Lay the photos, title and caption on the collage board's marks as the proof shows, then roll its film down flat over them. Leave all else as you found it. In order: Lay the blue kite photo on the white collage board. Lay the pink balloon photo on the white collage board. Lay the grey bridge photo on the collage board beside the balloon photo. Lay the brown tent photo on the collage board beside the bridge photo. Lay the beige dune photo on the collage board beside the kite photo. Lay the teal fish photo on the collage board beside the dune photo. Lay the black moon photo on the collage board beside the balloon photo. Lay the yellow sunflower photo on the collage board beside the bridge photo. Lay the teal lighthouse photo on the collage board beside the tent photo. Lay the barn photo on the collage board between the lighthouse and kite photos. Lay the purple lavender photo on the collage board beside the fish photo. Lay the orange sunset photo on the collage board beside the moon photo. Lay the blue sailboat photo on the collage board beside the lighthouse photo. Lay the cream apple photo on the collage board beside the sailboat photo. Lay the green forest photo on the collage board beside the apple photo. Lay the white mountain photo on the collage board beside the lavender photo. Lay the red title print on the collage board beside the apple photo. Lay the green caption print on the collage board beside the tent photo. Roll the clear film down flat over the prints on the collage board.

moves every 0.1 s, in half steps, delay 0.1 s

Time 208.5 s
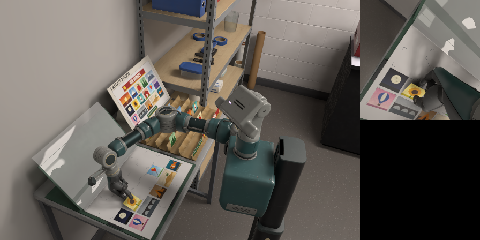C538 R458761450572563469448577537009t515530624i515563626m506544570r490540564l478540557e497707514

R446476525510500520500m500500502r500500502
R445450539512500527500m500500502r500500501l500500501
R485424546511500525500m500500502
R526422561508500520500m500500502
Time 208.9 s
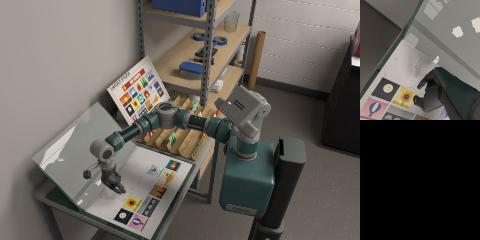C538 R449755456563573473439567541009t515530624i515564626m506544572r490540566l478540559e496701514

R548446581506500514500
R553476595505500510500l501499500e565480590
R554490599504500508500
R554496599504500508500
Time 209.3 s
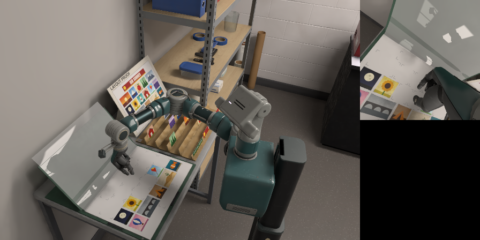C538 R458745474554581477432559544009t515530624i515564626m506544574r490540566l479539559e507694531

R555498598504500508500
R554498599504500508500
R554498599504500508500
R556498600504500508500e597496557
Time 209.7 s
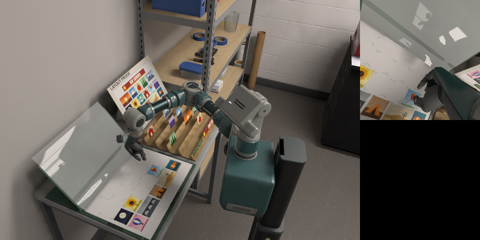C538 R469745495549584478429553545009t515530624i515564626m506544574r490540566l479539559e524694547

R556498600504500508500
R553498601506500508500
R553500601506500508500
R554498599504500508500
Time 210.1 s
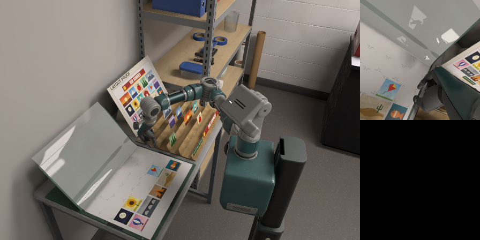C538 R481745519543588481425547547009t515530624i515564626m506544574r490540566l479539559e551694559

R554498599503500509500
R554498599503500509500
R556498600506500508500
R556498600506500508500
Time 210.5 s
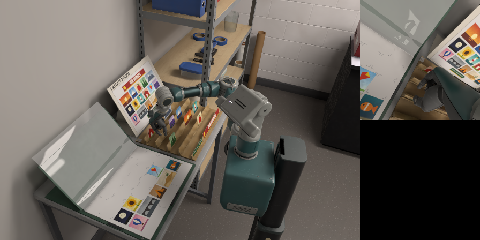C538 R491745538538591483423542548009t515530624i515564626m506544574r490540566l479539559e567696562

R554498599504500508500
R554498599504500508500
R553498601503500509500
R555498602505500510500
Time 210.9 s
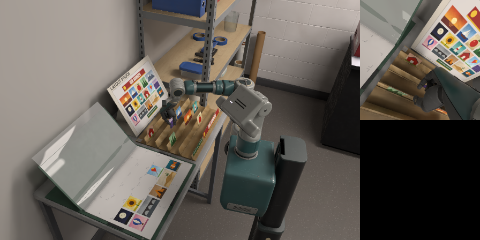C538 R502745559533593485420536549009t515530624i515564626m506544574r490540566l479539559e586696561

R556498600505502510500e563504487
R554498599506502508500e553506486
R554498599504500508500e545508485
R554498599504500508500
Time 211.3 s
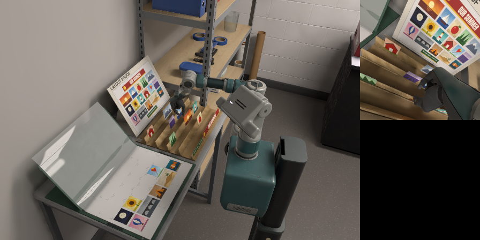C538 R512745581527596488419529551009t515530624i515564626m506544574r490540566l479539559e600697558

R556498600505500510500
R556498600505500510500
R556498600506500508500
R551510590506500508500
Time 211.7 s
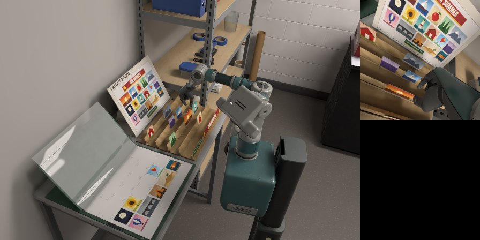C538 R524745602521597490417523551009t515530624i515564626m506544574r490540566l479539559e606697556

R546532574504502508500
R535546547
R521548519
R508534501502500501500
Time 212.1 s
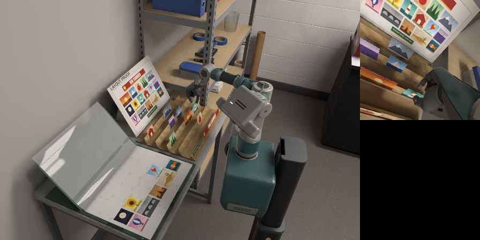C538 R532752616517598491417519552009t515530624i515564626m506544574r490540566l479539559e607697555

hold
R499502496
hold
hold
hold
